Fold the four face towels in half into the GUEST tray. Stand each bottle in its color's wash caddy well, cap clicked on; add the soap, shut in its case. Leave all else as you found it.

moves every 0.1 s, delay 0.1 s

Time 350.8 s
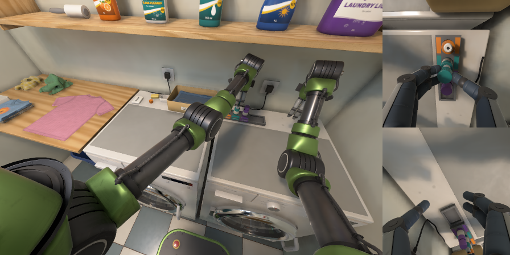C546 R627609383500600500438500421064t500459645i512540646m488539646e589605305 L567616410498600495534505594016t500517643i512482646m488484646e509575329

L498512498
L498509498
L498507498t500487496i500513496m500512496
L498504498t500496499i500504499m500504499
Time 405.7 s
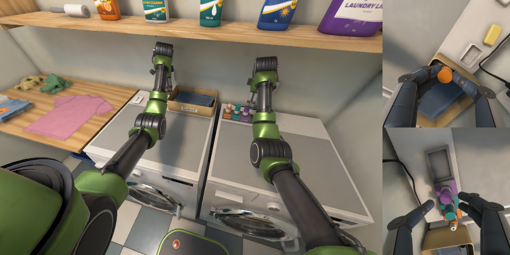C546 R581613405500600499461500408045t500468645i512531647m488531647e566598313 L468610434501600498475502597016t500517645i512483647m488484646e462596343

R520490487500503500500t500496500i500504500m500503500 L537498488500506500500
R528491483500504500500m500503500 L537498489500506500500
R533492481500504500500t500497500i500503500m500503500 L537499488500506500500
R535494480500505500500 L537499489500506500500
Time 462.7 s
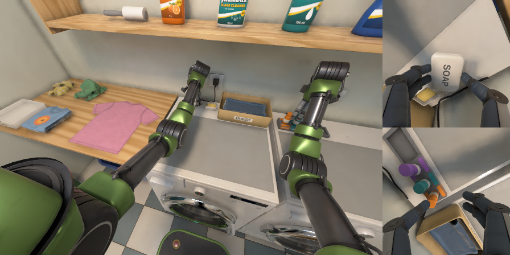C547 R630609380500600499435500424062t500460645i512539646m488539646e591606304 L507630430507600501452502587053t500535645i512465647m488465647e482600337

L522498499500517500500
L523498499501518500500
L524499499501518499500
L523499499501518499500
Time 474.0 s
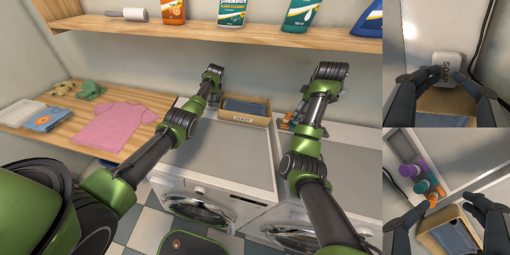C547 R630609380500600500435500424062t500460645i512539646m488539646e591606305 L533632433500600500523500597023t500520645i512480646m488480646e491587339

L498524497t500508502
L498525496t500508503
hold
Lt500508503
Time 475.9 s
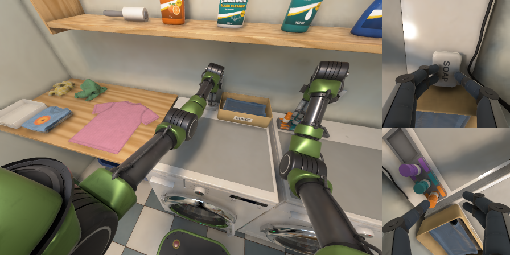C547 R630609380500600500435500424062t500460645i512539646m488539646e591606304 L533631432500600499523501597033t500528648i512478648m488478648e491587338

L498497498t500500499m500499499
Lt500498499i500500499m500501499
L499496498500500499500t500498498i500499499m500499499
L499497498500500498500t500496498
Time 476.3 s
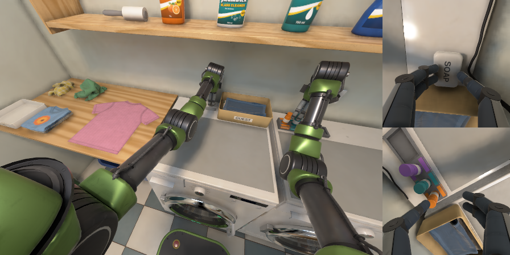C547 R630609380500600499435500424062t500460645i512539646m488539646e591606304 L532631431500600499523501597035t500529647i512477647m488478647e491589337

L499497498500500497500t500499499i500497500m500497500
L498498498500500497500t500499499
L498498498499500497500t500503500i500495500m500495500
L498498498499500496500m500496500
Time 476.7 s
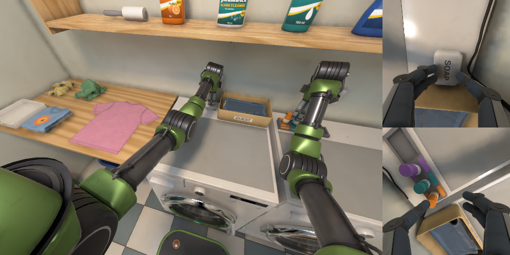C547 R630609380500600499435500424062t500460645i512539646m488539646e591606304 L533630431503600499523500597034t500527646i512476647m488476647e490590337

L498499498500500495500t500503500i500496500m500496500
L497500498500500495500t500504500i500496500m500496500
L497500499500500494500
L497500499500499494500t500505500i500495500m500495500
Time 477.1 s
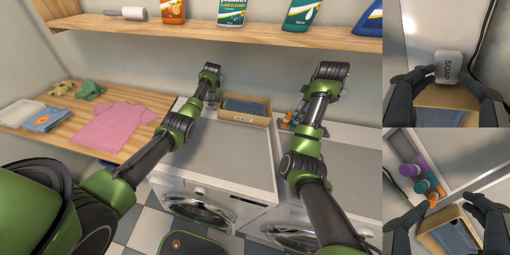C547 R630609380500600499435500424062t500460645i512539646m488539646e591606304 L532630431508600499523500597042t500530646i512471647m488471647e488592337

L497500499500499494500
L498500498501500494500t500506500i500494500m500494500
L498500498501500494500t500503500i500496500m500497500
L498501498500500494500t500506500i500493500m500493500
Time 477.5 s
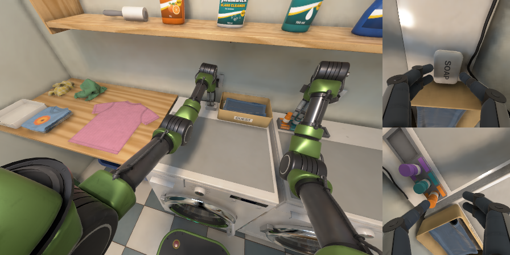C547 R630609380500600499435500424062t500460645i512539646m488539646e591606304 L532630431516599499522497598053t500536646i512466647m488466647e486597337

L497501499500500494500t500503500i500496500m500496500
L498501499500500495500t500506500i500495500m500494500
L498502498500500496500t500504500
L499501498500500497500
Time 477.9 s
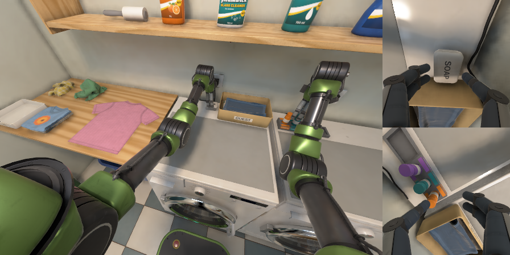C547 R630609380500600499435500424062t500460645i512539646m488539646e591606304 L532631431521598499522496598062t500540646i512461647m488461647e484599337

L499502499m500499500
L499504499500500498500
L499505498
L499506498
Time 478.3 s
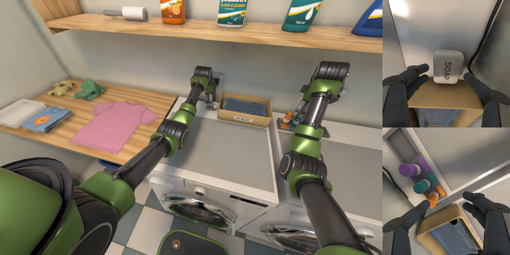C547 R630609380500600499435500424062t500460645i512539646m488539646e591606304 L532632431524597499522495598066t500543646i512459647m488459647e483601336

L500506498500500499500
L500506499
L500506499500500499500
L499505499500499499500
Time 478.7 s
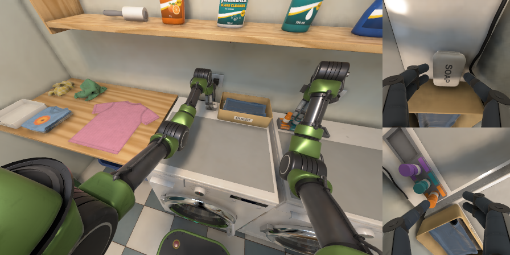C547 R630609380500600499435500424062t500460645i512539646m488539646e591606304 L532634431525597499522495598067t500543646i512459647m488459647e483602336

L499504498
L499502499500500499500
L499500499
hold
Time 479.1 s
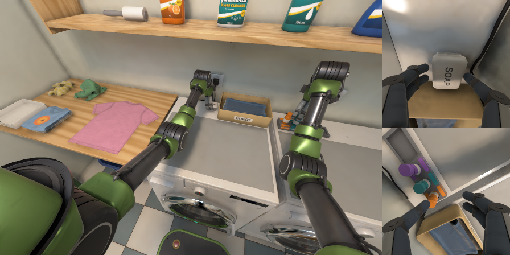C547 R630609380500600499435500424062t500460645i512539646m488539646e591606304 L532636431526597499521495598067t500543646i512459647m488459647e483602336

hold
Lt500498500i500502500m500502500
L500499500t500493499i500505499m500505499
Lt500495500i500505500m500505500
Lt500495500i500505500m500505500
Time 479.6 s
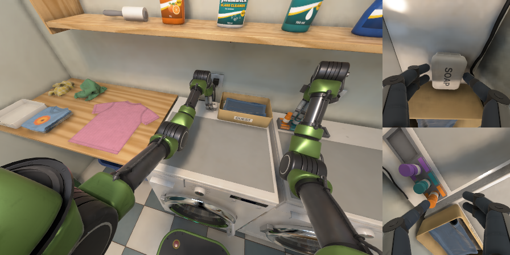C547 R630609380500600499435500424062t500460645i512539646m488539646e591606304 L532636431526596499521495598060t500539645i512462646m488461646e482602336

Lt500495500i500505500m500505500
Lt500499500i500505500m500505500
Lt500498500i500502500m500502500
Lt500491498i500506499m500506499
Lt500484496i500510498m500510498
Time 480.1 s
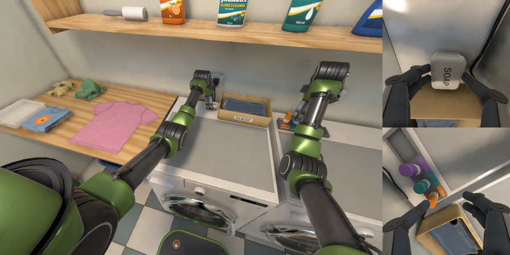C547 R630609380500600499435500424062t500460645i512539646m488539646e591606304 L532636431526596499521495598056t500538646i512465647m488465647e483602336

Lt500482496i500512498m500512498
Lt500483497i500514498m500513498
Lm500514498
Li500514497
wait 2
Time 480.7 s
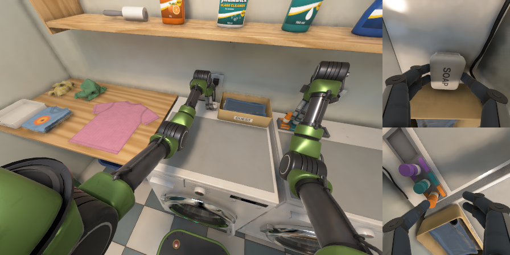C547 R630609380500600499435500424062t500460645i512539646m488539646e591606304 L532636431526596499521495598053t500535645i512465647m488465647e483602336

L499498499
L499497499
L499496499
L499496499
L499496499
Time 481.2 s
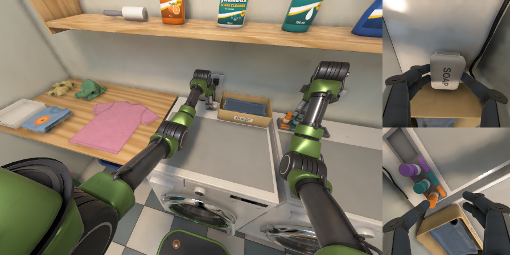C547 R630609380500600499435500424062t500460645i512539646m488539646e591606304 L532635431526596499521495598053t500535645i512465647m488465647e483601336

L499496498
L499497498
L499497498
hold
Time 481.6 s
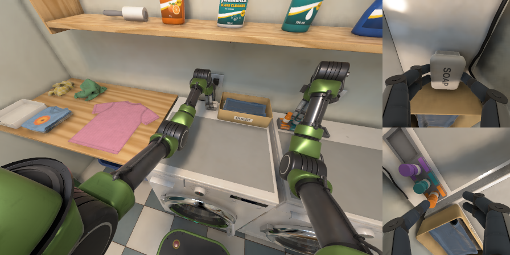C547 R630609380500600499435500424062t500460645i512539646m488539646e591606304 L532634431526596499521495598053t500535645i512465647m488465647e483601336

L499498499
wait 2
L499498499
L499497499
L499495498
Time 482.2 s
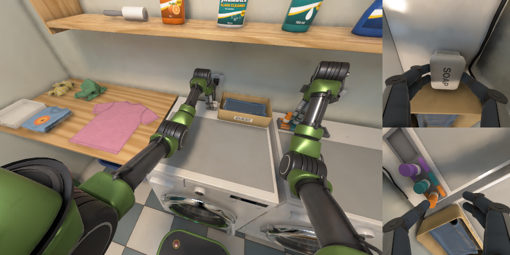C547 R630609380500600499435500424062t500460645i512539646m488539646e591606304 L532634432526596499521495598053t500535645i512465647m488465647e483601336

L499494498499500500500
L499493498
L499493499
L499493499
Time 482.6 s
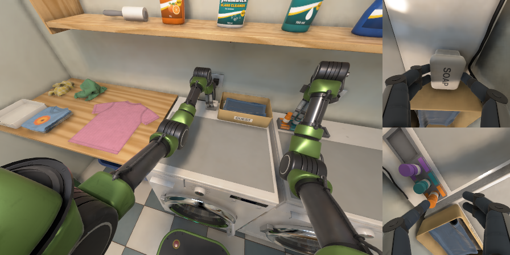C547 R630609380500600499435500424062t500460645i512539646m488539646e591606304 L532632431526596498521496598053t500535645i512465647m488465647e483600337

hold
hold
L499499499
L499501499
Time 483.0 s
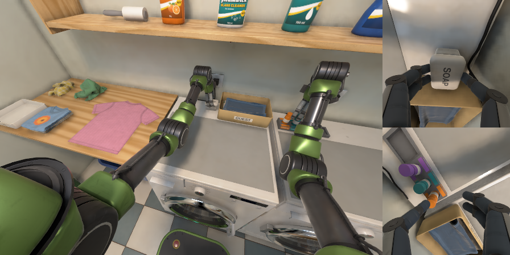C547 R630609380500600499435500424062t500460645i512539646m488539646e591606304 L532631431526596498521496598053t500535645i512465647m488465647e483599337

L499502499
L499504499
L499504499
L499505498
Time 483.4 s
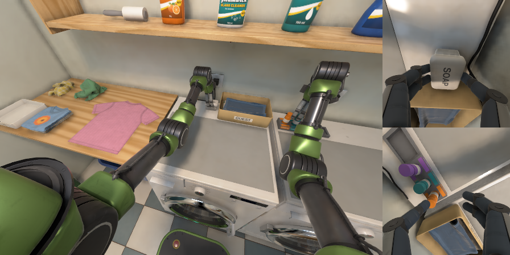C547 R630609380500600499435500424062t500460645i512539646m488539646e591606304 L532632432526596498521496598053t500535645i512465647m488465647e483599337

L499505498
L499505498
L500505499
L499504499
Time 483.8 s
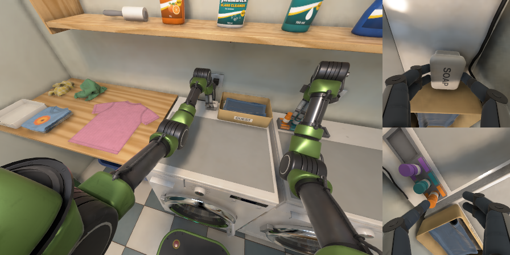C547 R630609380500600499435500424062t500460645i512539646m488539646e591606304 L532634432526596498521496598053t500535645i512465647m488465647e483600336

L499504499
L499503499
hold
hold
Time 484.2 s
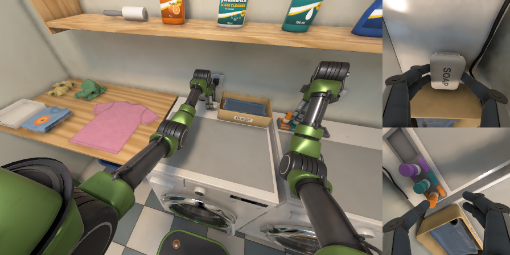C547 R630609380500600499435500424062t500460645i512539646m488539646e591606304 L532636432526596498521496598053t500535645i512465647m488465647e483600336

hold
L499499498t500488498i500510498m500510498
Lt500496500i500504500m500504500
Lt500501500i500499500m500499500
Lt500502500i500498500m500498500
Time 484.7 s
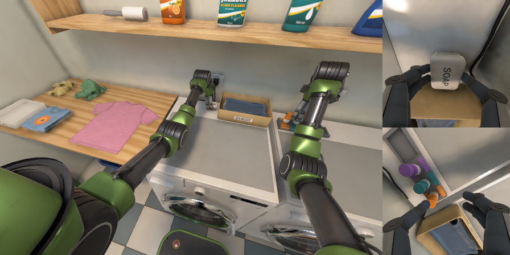C547 R630609380500600499435500424062t500460645i512539646m488539646e591606304 L532636432526596498521496598054t500536645i512465647m488465647e483601336

Lt500503500i500497500m500497500
Lt500504500i500496500m500496500
hold
hold
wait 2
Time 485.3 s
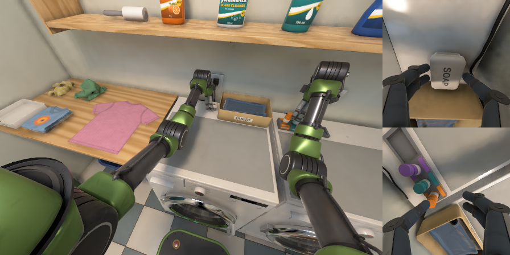C547 R630609380500600499435500424062t500460645i512539646m488539646e591606304 L532636432526596498521496598064t500541645i512460647m488460647e483601336

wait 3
L499500499499500501500
L499500499499500502500
L500501499500500504500
L500501498500500505500
L500502498501500506500
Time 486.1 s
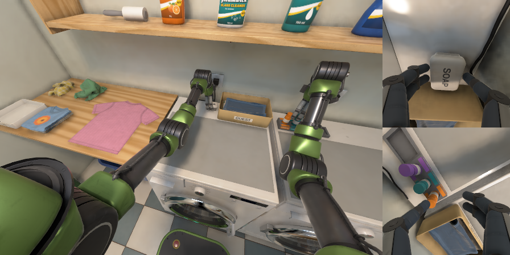C547 R630609380500600499435500424062t500460645i512539646m488539646e591606304 L532636432524597497521498598064t500541645i512460647m488460647e484599337

L500502498500500507500
L500503498500500508500
L500502499500500508500
L500502499500500507500
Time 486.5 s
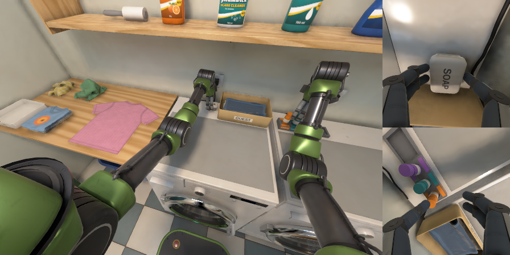C547 R630609380500600499435500424062t500460645i512539646m488539646e591606304 L532637432516599497522499598064t500541645i512460647m488460647e486596337

L499502498500500507500
L499502498500500506500
L499502498500500505500
L499502498
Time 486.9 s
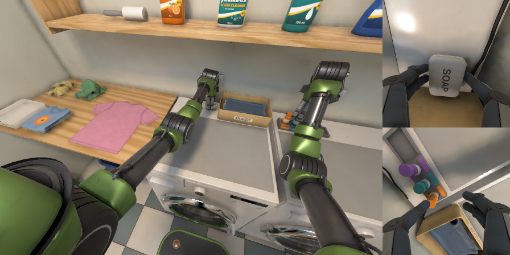C547 R630609380500600499435500424062t500460645i512539646m488539646e591606304 L532638432508600497522501598064t500541645i512460647m488460647e488592337

L499502498500500502500t500499500i500501500m500501500
L499501498501500502500
L499501498
L499501498500500501500
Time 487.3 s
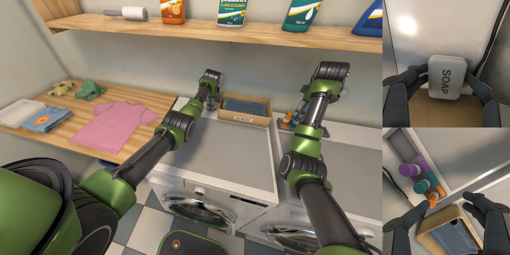C547 R630609380500600499435500424062t500460645i512539646m488539646e591606304 L532640432505600497521502598063t500540645i512460647m488460647e489590338

L498500498500500501500
hold
L498500497
hold
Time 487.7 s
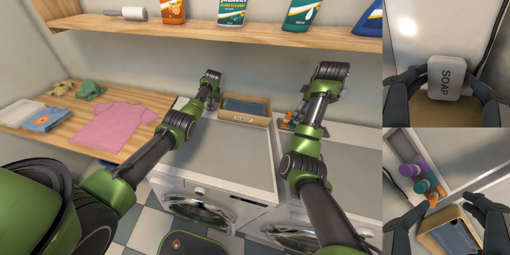C547 R630610380500600499435500424062t500460645i512539646m488539646e591606304 L532640432503600497521502598062t500540645i512461647m488461647e490590338

hold
hold
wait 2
L498500497t500500501
hold
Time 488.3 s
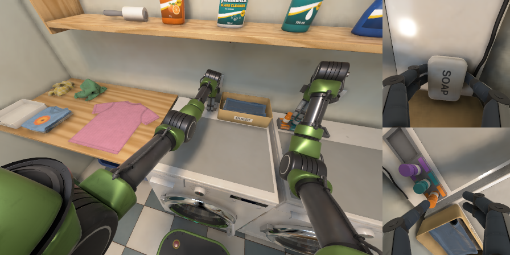C547 R630609380500600499435500424062t500460645i512539646m488539646e591606304 L532640432503600497521502598063t500540645i512461647m488461647e490590337

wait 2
Lt500497500i500503500m500503500
Lt500495499
Lt500489498i500508499m500508499
L498501497t500482496i500513498m500513498
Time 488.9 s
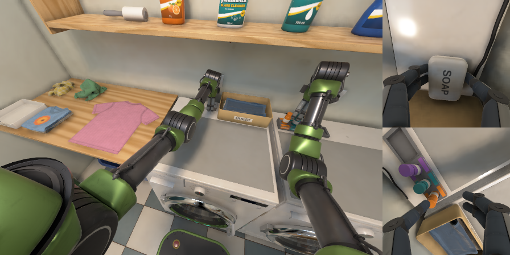C547 R630610380500600499435500424062t500460645i512539646m488539646e591606304 L532640432503600498521502598061t500540646i512462647m488462647e490591337

Lt500485497i500512498m500512498
Lt500486497i500512498m500512498
Lt500486497i500513498m500513498
Lt500484497i500514498m500514498
hold
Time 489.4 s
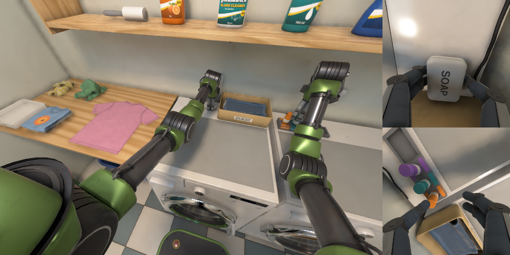C547 R630609380500600499435500424062t500460645i512539646m488539646e591606304 L532640431503600497521502598045t500531644i512469646m488469647e489591337

hold
L499499498
L499498498
L499497498
L498495497
L498493497
L498492497
L498492497
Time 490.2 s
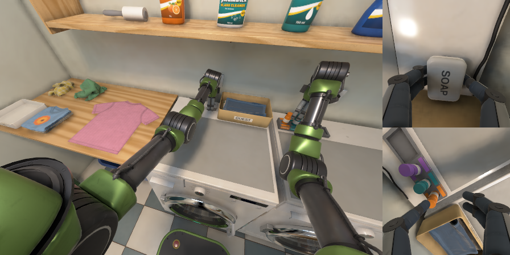C547 R630609380500600499435500424062t500460645i512539646m488539646e591606304 L532639431503600497521502598045t500531644i512469646m488469647e489591337

L498493497
L499494497
L499495498
hold
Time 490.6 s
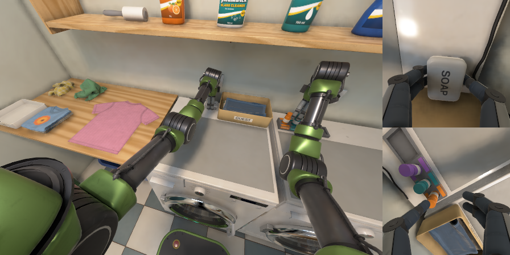C547 R630609380500600499435500424062t500460645i512539646m488539646e591606304 L532637431503600497521502598045t500531644i512469646m488469647e489592337

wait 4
L499498498
hold
hold
L498497498
L498496498
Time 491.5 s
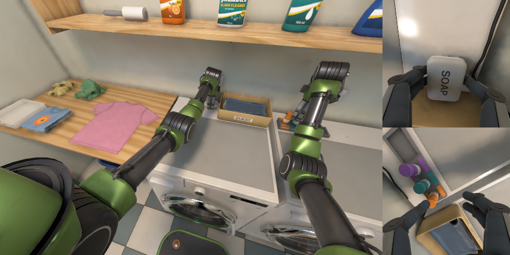C547 R630609380500600499435500424062t500460645i512539646m488539646e591606304 L532637431503600497521502598045t500531644i512469646m488469647e489591337

L498494498
L498493497
L498491497
L497490496
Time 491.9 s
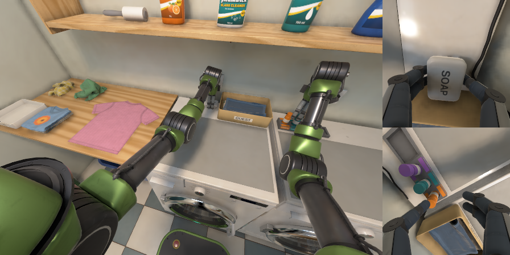C547 R630609380500600499435500424062t500460645i512539646m488539646e591606304 L532635431503600497521502598045t500531644i512469646m488469647e489591337

L497488495
L497487495
L498486495
L498485494
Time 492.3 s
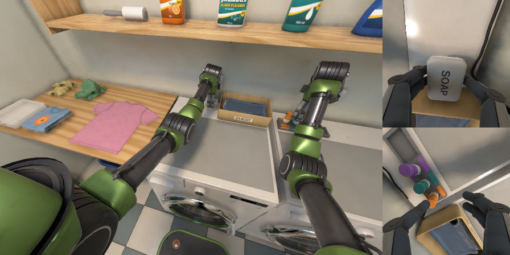C547 R630609380500600499435500424062t500460645i512539646m488539646e591606304 L531632430503600497521502598045t500531644i512469646m488469647e489592337

L498484493
L497484493
L498483493
L498481492
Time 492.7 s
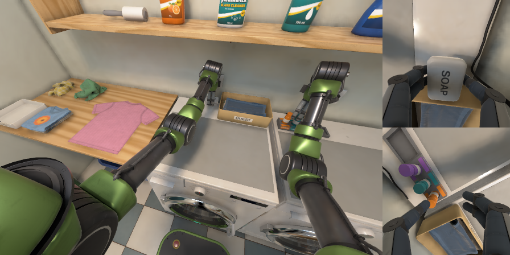C547 R630609380500600499435500424062t500460645i512539646m488539646e591606304 L531627428503600497521502598045t500531644i512469646m488469647e489593336

L500480491
L501479490
L502479490
L503481489
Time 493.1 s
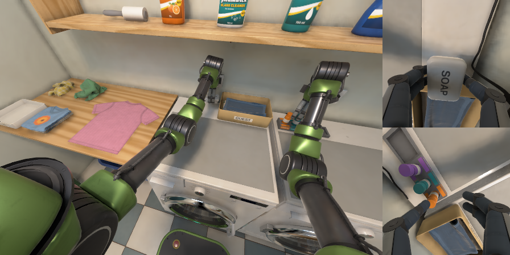C547 R630609380500600499435500424062t500460645i512539646m488539646e591606304 L531620426503600497521502598045t500531644i512469646m488469647e490593336

L504484490
L505488489
L507491490499499500500
L509493489
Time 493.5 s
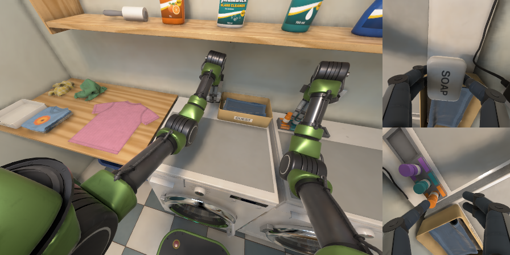C547 R630609380500600499435500424062t500460645i512539646m488539646e591606304 L533615422503600497521502598045t500531644i512469646m488469647e491593335

L513494489500498500500
L517495488
L520496487500498500500
L523496486500498500500
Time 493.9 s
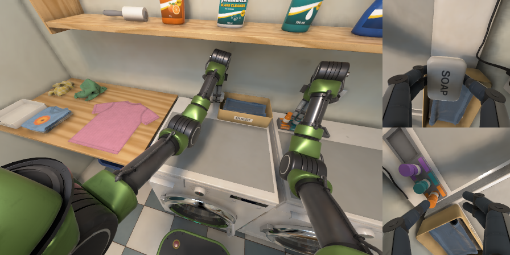C547 R630609380500600499435500424062t500460645i512539646m488539646e591606304 L537613419503600497520502598045t500531644i512469646m488469647e494593334

L526496486500498500500
L528496485
L530496485500498500500
L531497485
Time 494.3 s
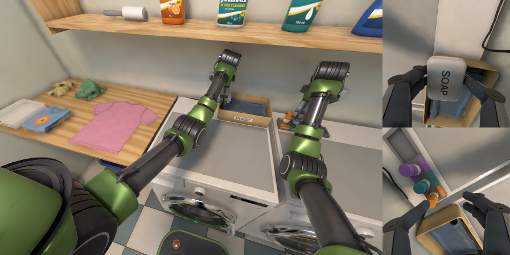C547 R630610380500600499435500424062t500460645i512539646m488539646e591606304 L547612414503600497517503598045t500531644i512469646m488469647e500590331

L530497486
L528498487500499500500
R499499499 L524498489
L521499491501498499500
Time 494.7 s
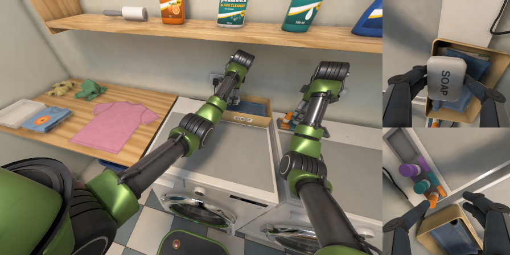C547 R630610380500600499435500424062t500460645i512539646m488539646e591606304 L557612410503600497516503599045t500531644i512469646m488469647e505587329

L516499492
L512499494
L506499496500500500500
hold
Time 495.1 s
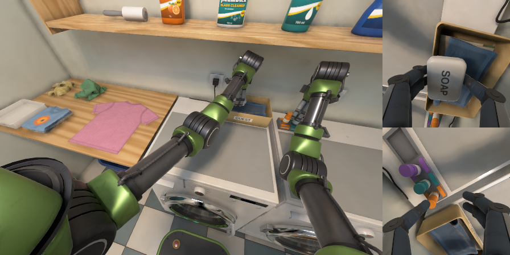C547 R630610380500600499435500424062t500460645i512539646m488539646e591606304 L564612408503600498514502599045t500531644i512469646m488469647e508584327

hold
hold
hold
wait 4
B500496500
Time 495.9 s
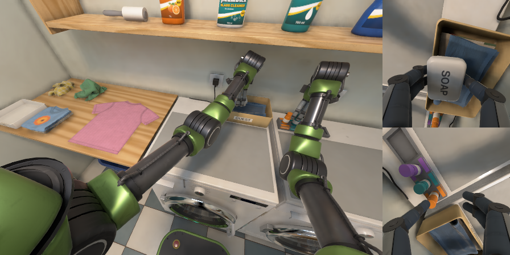C547 R630610380500600499435500424062t500460645i512539646m488539646e591606304 L565612408503600497514502599045t500531644i512469646m488469647e509583327

B500487500
B500474501
B500461501
B500450501
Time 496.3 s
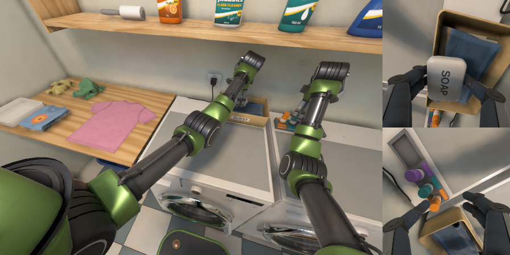C546 R635608378501600499435500424062t500460645i512539646m488539646e595605303 L569611407504600497515502599045t500531644i512469646m488469647e512582327

B500444500
B500442500
B500443501
B500448501
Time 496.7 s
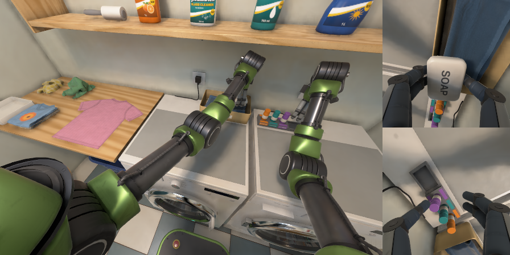C547 R631612377500600499435499424062t500460645i512539646m488539646e588608302 L565614405503600497514502599045t500531644i512469646m488469647e506585326

B500456501
B500467500
B500480500
B500491499
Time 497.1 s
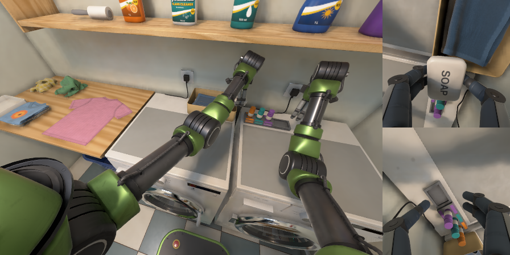C547 R629612379500600500435499424062t500460645i512539646m488539646e589608303 L563614407503600497514502599045t500531644i512469646m488469647e507585327

Li500514497m500514497 B502490495
B506477488
L503499498 B509462481
B511451475
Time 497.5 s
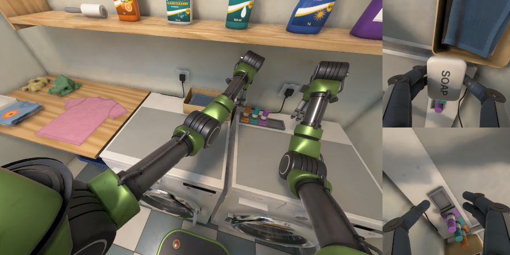C547 R634612377501600499433500425062t500460645i512539646m488539646e593610302 L569615406504600497516502599045t500531644i512469646m488469647e511587327

B512445471
B512445471
B510452475
B508462480
